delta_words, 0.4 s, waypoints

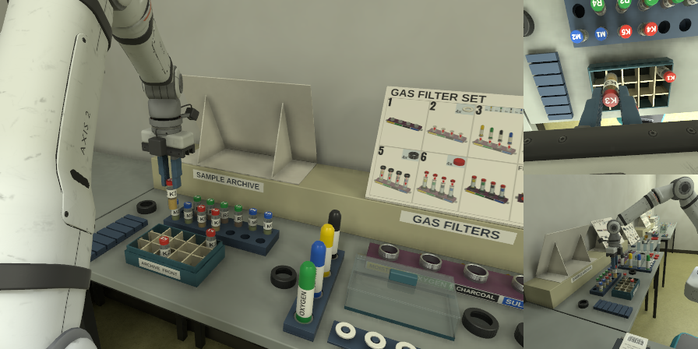R -202 317 733, 0 100 1, 91 0 -41, 21. Camera 486, 1 37 93, 100 -3 0

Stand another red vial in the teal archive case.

R left 33 down 41 near 4 tipaway 0 close 21
